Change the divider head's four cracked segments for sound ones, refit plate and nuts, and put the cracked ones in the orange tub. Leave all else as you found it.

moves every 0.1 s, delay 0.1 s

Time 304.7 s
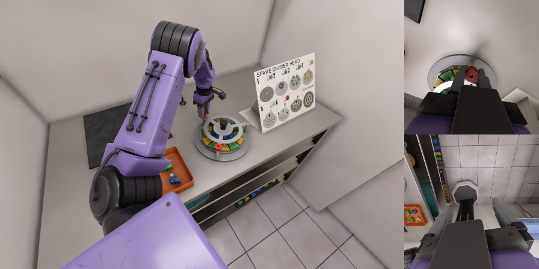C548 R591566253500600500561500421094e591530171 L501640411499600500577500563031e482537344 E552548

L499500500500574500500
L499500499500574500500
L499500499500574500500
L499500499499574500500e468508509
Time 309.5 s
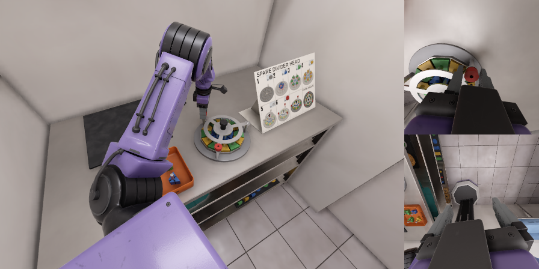C548 R591566253500600500561500421094e591530171 L501640410500600500494500600039e493538341 E552548

L500500500500439500500
L500500500500462500500
L500500500500484500461
hold
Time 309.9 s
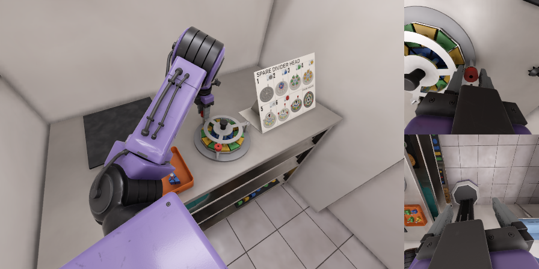C548 R591566253500600500561500421094e591530171 L501640410500600500443500582030e497540340 E552548

hold
L500500500500500500500
L500500500500513500500
L500500500500537500500
L500500500500559500500
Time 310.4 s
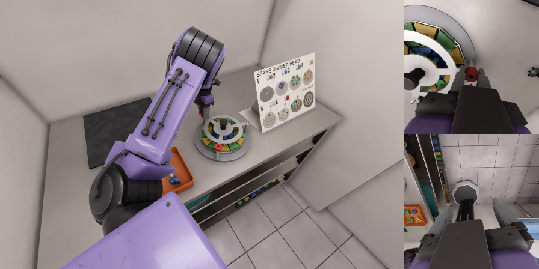C548 R591566253500600500561500421094e591530171 L501640410500600500455500589030e496540340 E552548

L500500500500572500500
L500500500500575500500
L500500500500576499500
L500500500500576499500
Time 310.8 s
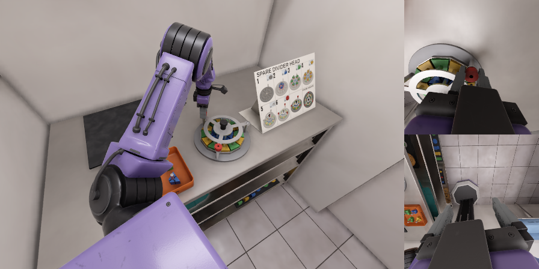C548 R591566253500600500561500421094e591530171 L501640410499600500526500596030e491538342 E552548

L500500500499577499500
L500500499499577500500
L500500499499577500500e468500509
L500500499500576500500
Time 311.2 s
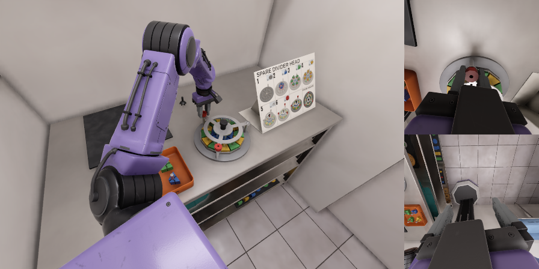C548 R591566253500600500561500421094e591530171 L501640410500600500592500540030e482537344 E552548

L500500499500576500500
L499500499500576500500
L499500499500577500500
L499500499500577500500
